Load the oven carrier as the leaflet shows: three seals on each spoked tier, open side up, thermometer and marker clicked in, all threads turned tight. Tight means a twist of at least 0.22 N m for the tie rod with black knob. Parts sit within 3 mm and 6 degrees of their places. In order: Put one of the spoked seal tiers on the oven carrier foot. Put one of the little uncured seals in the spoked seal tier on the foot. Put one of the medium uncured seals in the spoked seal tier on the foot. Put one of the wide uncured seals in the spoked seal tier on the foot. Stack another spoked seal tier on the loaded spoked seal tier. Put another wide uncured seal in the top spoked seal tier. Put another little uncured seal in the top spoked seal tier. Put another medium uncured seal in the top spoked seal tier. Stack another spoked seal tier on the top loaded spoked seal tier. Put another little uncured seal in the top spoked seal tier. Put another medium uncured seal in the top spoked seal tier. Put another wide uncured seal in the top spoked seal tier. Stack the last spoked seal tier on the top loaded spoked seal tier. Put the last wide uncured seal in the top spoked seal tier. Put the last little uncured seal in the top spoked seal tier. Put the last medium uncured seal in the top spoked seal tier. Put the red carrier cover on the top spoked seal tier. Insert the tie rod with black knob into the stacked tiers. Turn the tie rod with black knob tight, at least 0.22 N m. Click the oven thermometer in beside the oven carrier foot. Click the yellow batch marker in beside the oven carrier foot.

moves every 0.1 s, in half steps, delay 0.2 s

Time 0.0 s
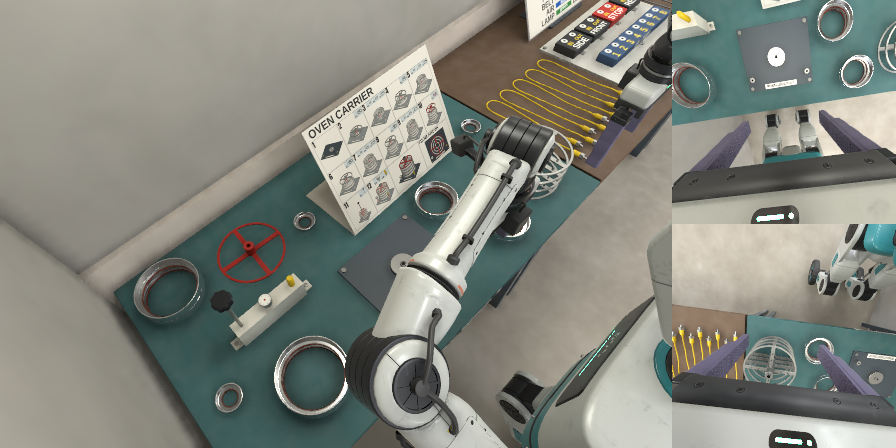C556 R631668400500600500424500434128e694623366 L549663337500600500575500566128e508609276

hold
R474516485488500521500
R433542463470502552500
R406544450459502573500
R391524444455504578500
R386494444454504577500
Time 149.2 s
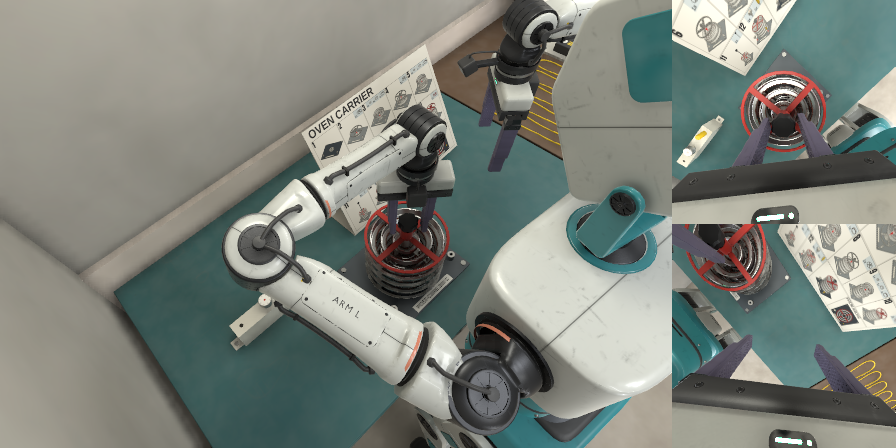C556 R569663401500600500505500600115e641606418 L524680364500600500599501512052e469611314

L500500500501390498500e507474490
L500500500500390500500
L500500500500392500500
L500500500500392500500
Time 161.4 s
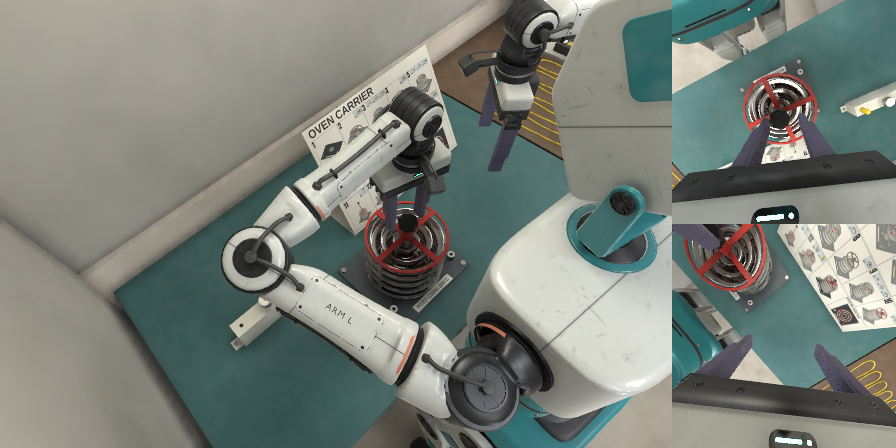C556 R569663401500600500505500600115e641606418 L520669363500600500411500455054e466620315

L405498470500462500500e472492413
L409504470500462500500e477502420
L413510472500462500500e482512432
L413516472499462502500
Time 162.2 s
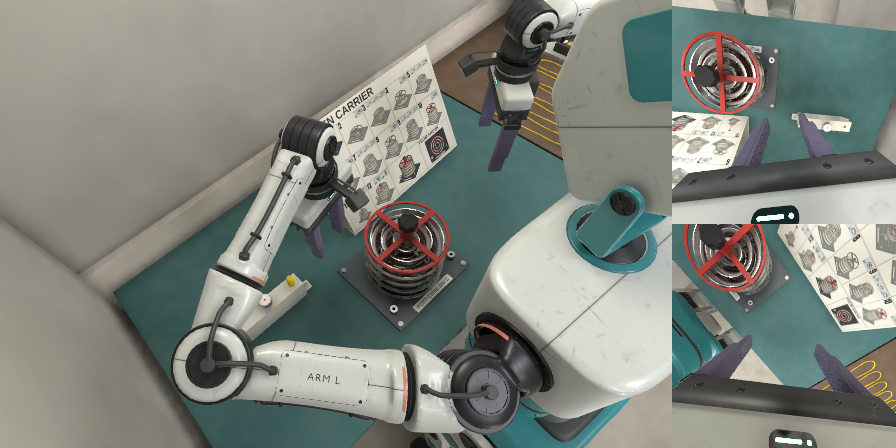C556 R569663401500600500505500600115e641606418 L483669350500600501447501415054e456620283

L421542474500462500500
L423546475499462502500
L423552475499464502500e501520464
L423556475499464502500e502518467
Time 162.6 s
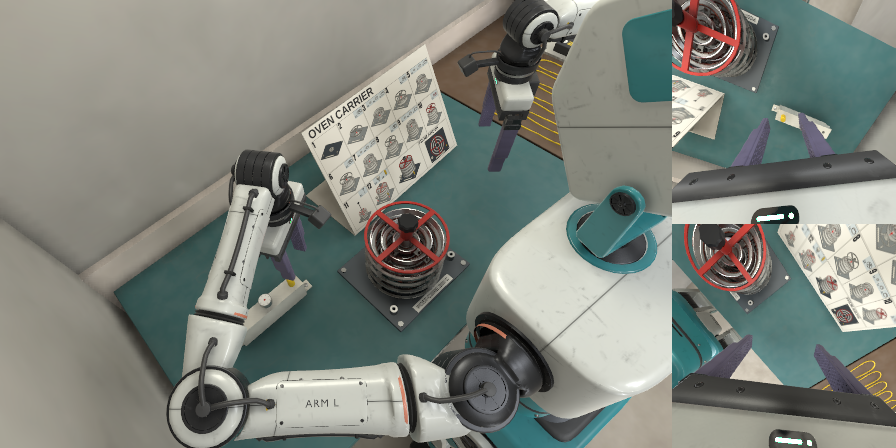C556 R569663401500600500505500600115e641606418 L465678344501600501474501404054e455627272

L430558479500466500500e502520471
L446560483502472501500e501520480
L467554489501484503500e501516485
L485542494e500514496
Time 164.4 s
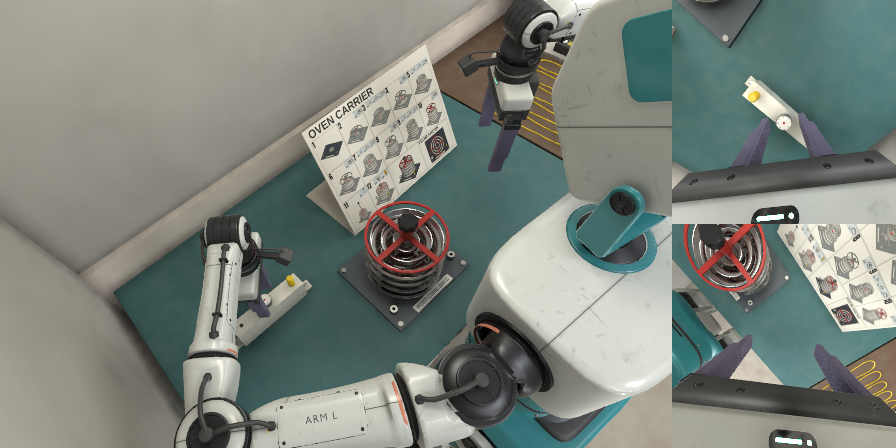C556 R569663401500600500505500600115e641606418 L447706338500600499504499400054e455637264

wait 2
L500498500500500500460
L500500500500500500460
L500500500500500500460
hold
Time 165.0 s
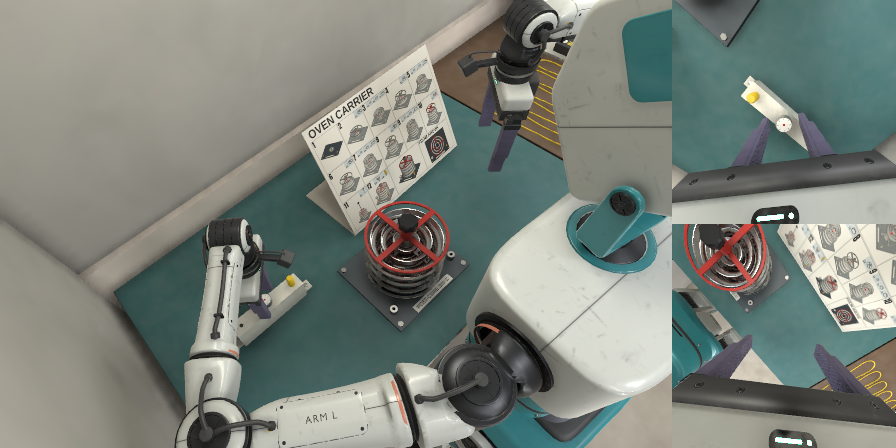C556 R569663401500600500505500600115e641606418 L447708338500600500504500400054e455637264

hold
L500500500500500500467
hold
hold
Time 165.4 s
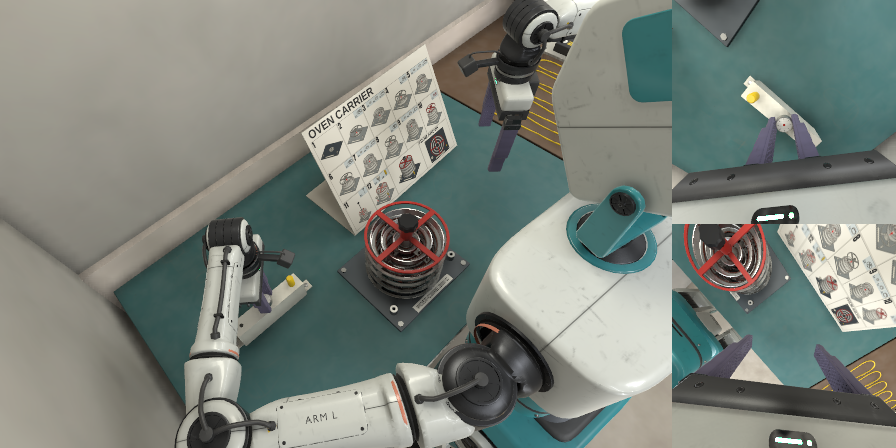C556 R569663401500600500505500600115e641606418 L447708338500600500504500400028e455637264

L502486501
L502462501
L520446501502494501500
L552444500501484498500
L579458497498476499500
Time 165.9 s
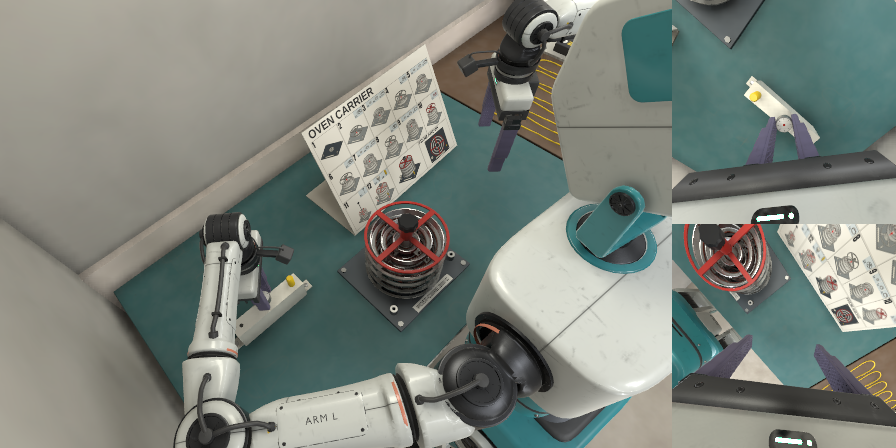C556 R569663401500600500505500600115e641606418 L447703338500600500505500400028e455636264

L595476496498470499500
L604492496501466498500
L606498497501464498500e499488515
L606500497499464497500
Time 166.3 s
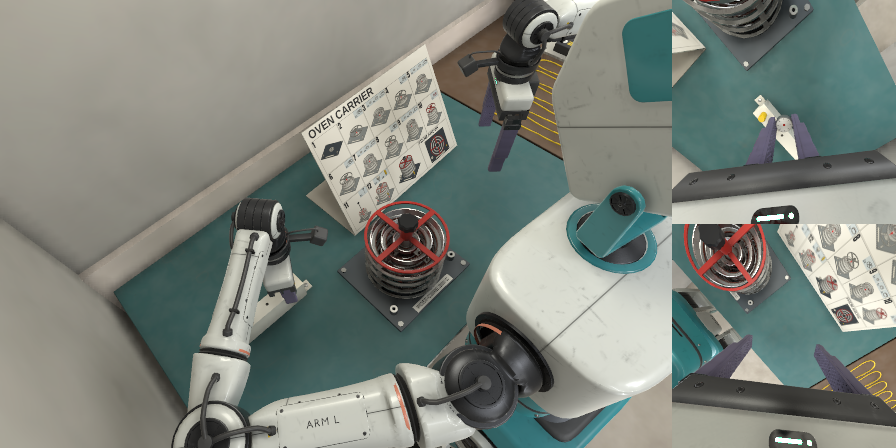C556 R569663401500600500505500600115e641606418 L465695338499600500524500403028e456634263

L606498497499464497500
L606500497499464497500
L607500495499466497500
L606504497499466497500
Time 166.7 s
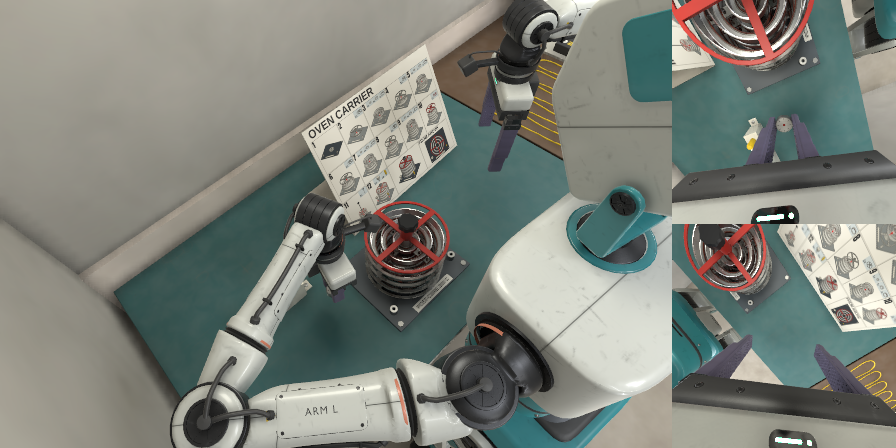C556 R569663401500600500505500600115e641606418 L488695337499600501549501413028e455632268

L603510498499468497500e505482580
L588524497499474497500
L562540499501482498500
L535550498501490498500
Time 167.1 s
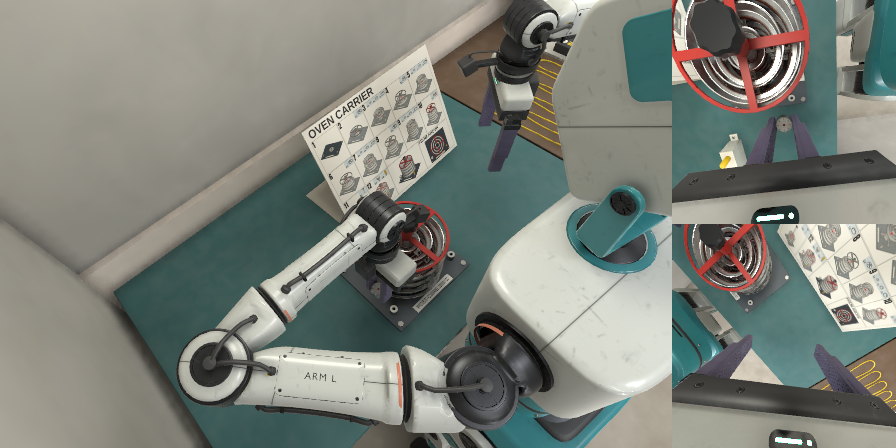C556 R569663401500600500505500600115e641606418 L510696336499600500569500427028e455629283

L513544500
L502528501
L500512500
hold
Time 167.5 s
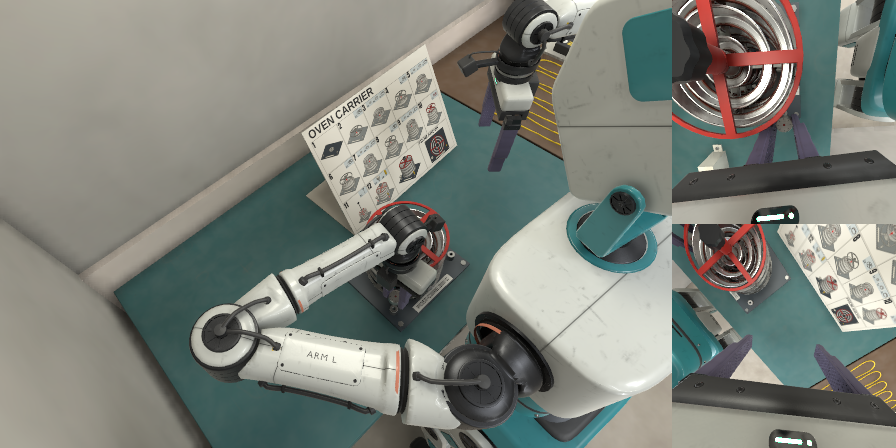C556 R569663401500600500505500600115e641606418 L517706336500600500573500432028e456632292

hold
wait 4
L499504502
L499510502
L500518500
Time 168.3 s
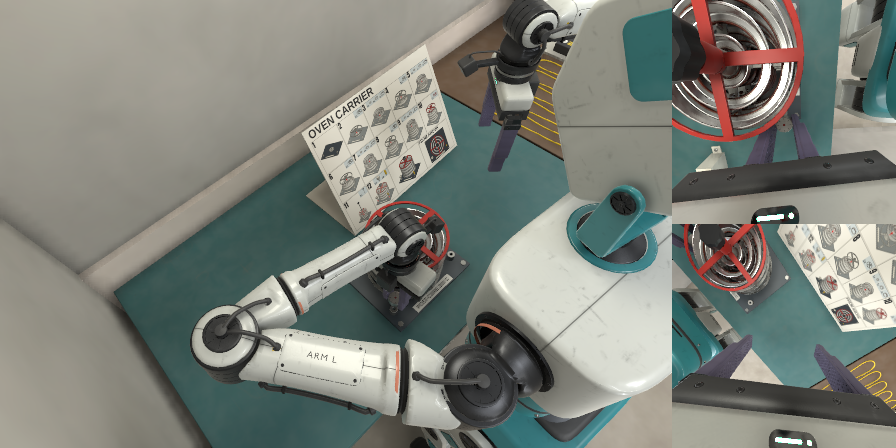C556 R569663401500600500505500600115e641606418 L517706336500600501573500432028e456633292

L500524500
L500524500
L500518500
L500514500
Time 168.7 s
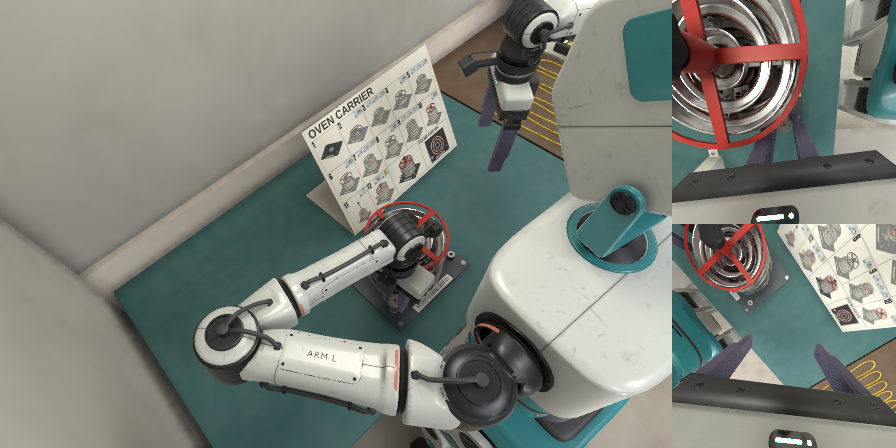C556 R569663401500600500505500600115e641606418 L516711336500600500573500432028e456635292

L500510500
L500506500
hold
hold
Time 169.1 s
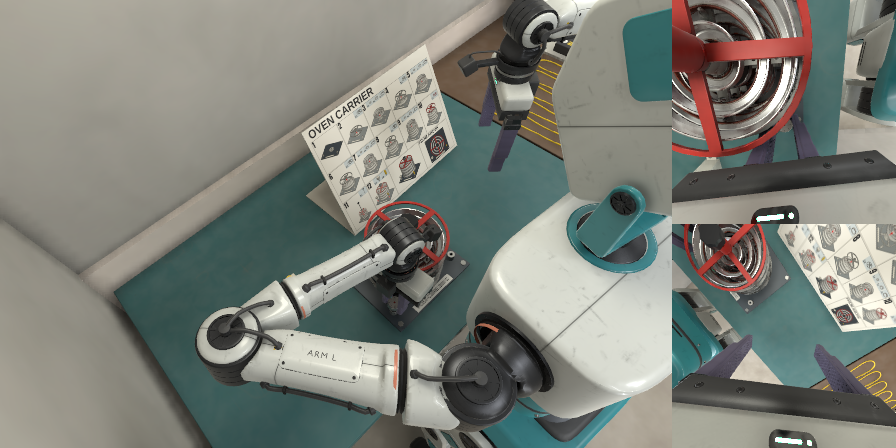C556 R569663401500600500505500600115e641606418 L516713336500600500573500432028e456637293

L500508500498500499500
L500516500
L500522500
L503520499
L501520498
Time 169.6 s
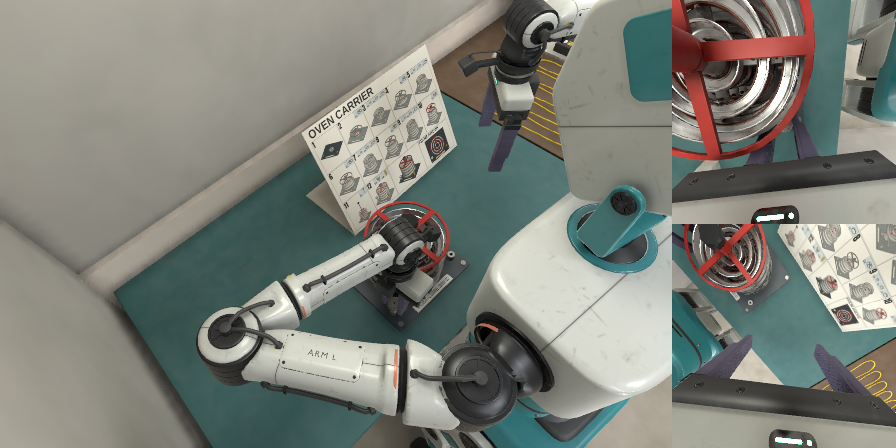C556 R569663401500600500505500600115e641606418 L516715336500600500573500432028e456638293

L501520498
hold
L500514500
L501506498
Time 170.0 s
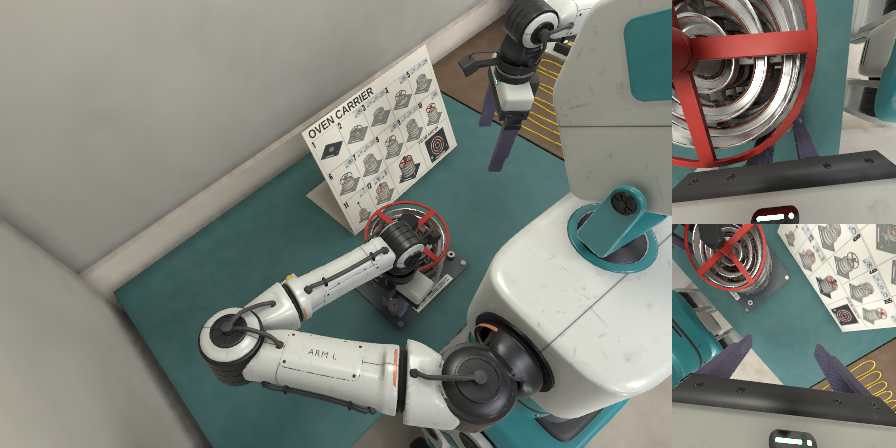C556 R569663401500600500505500600115e641606418 L516716336500600500573500432028e456639293

L501498498
L501496498
hold
hold
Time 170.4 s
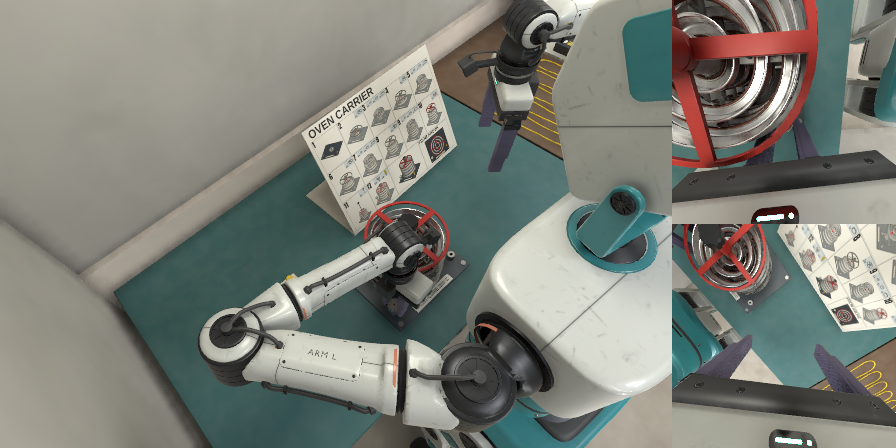C556 R569663401500600500505500600115e641606418 L516716336500600500573500432028e456639293

hold
L500500500500500500500
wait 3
L500500500500500500513
hold
hold
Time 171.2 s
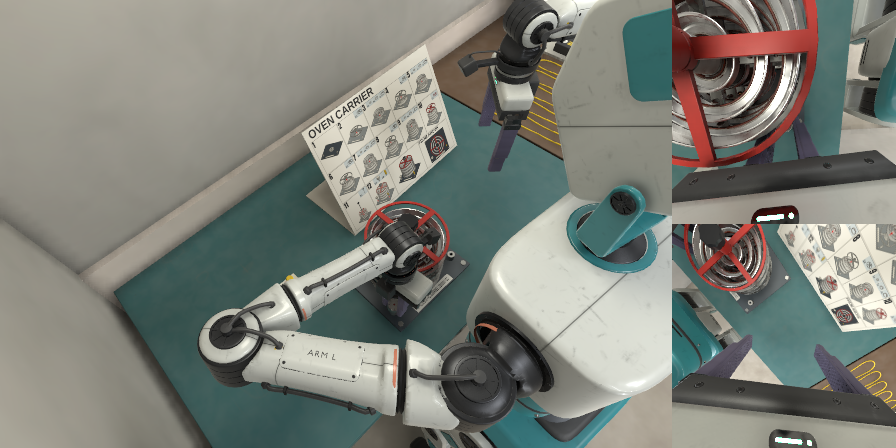C556 R569663401500600500505500600115e641606418 L516716336500600500573500432028e456639293

hold
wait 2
L500498500
L500480500
L496458498
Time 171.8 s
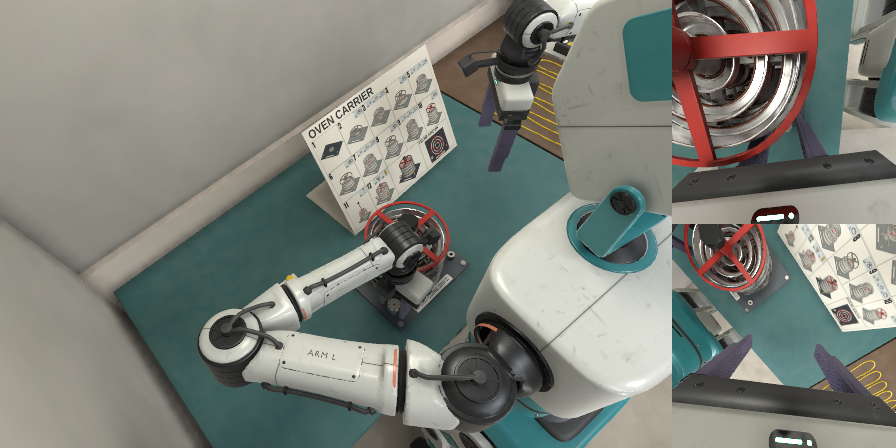C556 R569663401500600500505500600115e641606418 L516716336500600500573500432041e456639293

L476444490500492500500
L451442476500480500500
L431450468500472500500
L418464463500470500500
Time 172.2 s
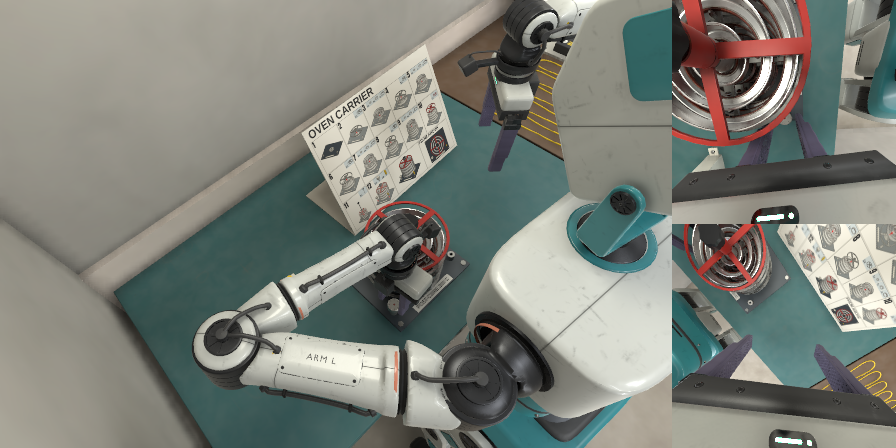C556 R569663401500600500505500600115e641606418 L514709336500600500575500434041e455635289

L411472466497468501500
L409474472497466501500
L407474491499466502500
L408474510499466502500
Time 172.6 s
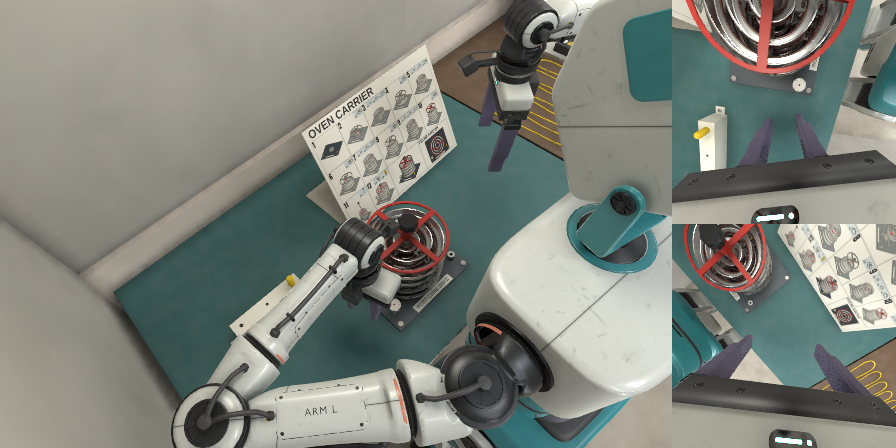C556 R569663401500600500505500600115e641606418 L497700328501600501588500452041e455633265

L414474534499466502500
L422476554499466502500e493484539
L430480567499468502500
L436484574499470502500
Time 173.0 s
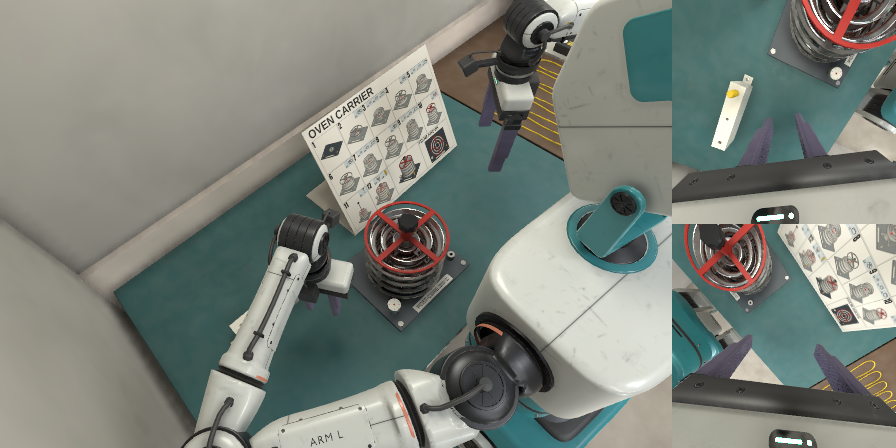C556 R569663401500600500505500600115e641606418 L478694330501600500597499476041e457634258

L445498570501472503500
L455512560501478503500
L470526539501486503500
L485534519
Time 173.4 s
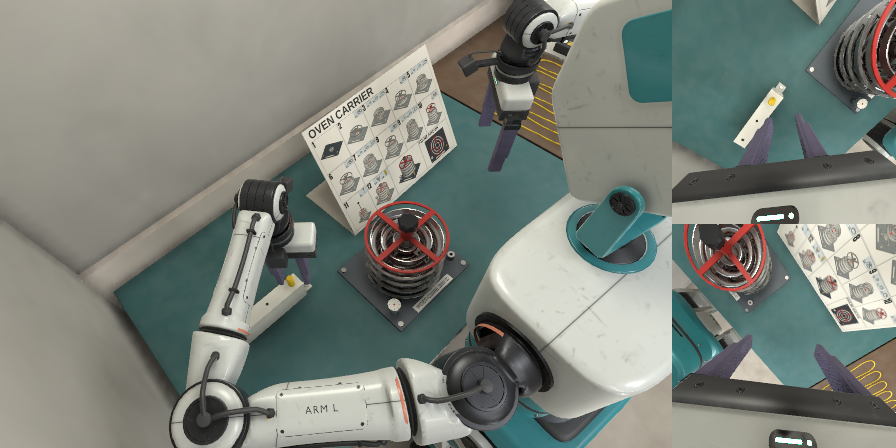C556 R569663401500600500505500600115e641606417 L464691344501600499600499499041e455631270

L494524506
L501510503
hold
hold
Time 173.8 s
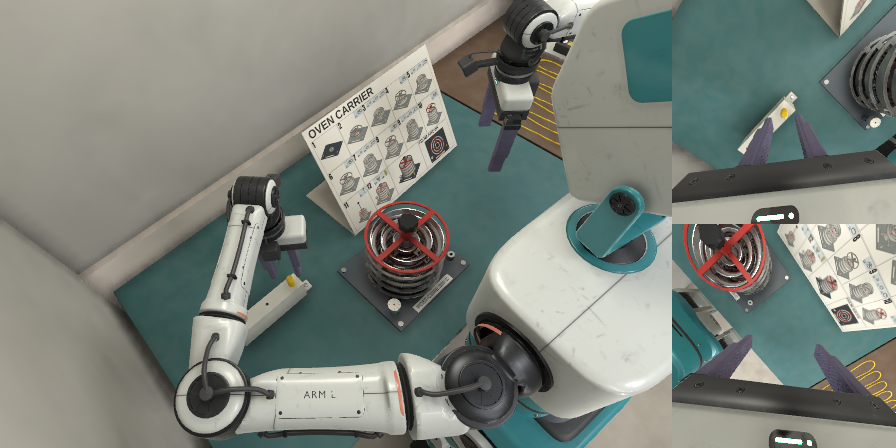C556 R569663401500600500505500600115e641606417 L459696349500600499600500505041e454633275

L502518501
L502536501
L502544501e499508497
L501542503e499506497
